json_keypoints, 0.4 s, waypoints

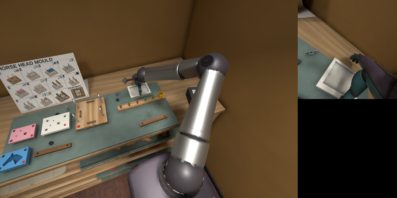R 660 -8 61, 3 0 -100, 100 1 3, 96, tips 15 -25 115, 21 119 116, 4 119 117, -13 120 114, -29 116 93. Base. Camera 14 128 751, 59 -20 -78, -32 -95 0
{"arm": {"points": [656.3, -8.2, 181.1, 601.7, -8.0, 59.5, 717.6, -7.3, 62.8], "thumb": [14.7, -25.5, 115.3], "index": [20.9, 119.0, 115.9], "middle": [3.9, 119.5, 117.4], "ring": [-12.5, 119.7, 113.6], "little": [-28.6, 116.2, 93.2]}, "base": [0.0, 0.0, 0.000]}

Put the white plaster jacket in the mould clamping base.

{"arm": {"points": [653.4, -6.7, 147.7, 597.7, -7.6, 26.6, 713.7, -6.5, 28.9], "thumb": [14.8, -25.7, 115.2], "index": [21.0, 119.0, 115.4], "middle": [3.8, 119.7, 116.9], "ring": [-12.6, 119.9, 113.3], "little": [-27.9, 116.7, 92.8]}, "base": [-0.1, 0.2, 0.000]}
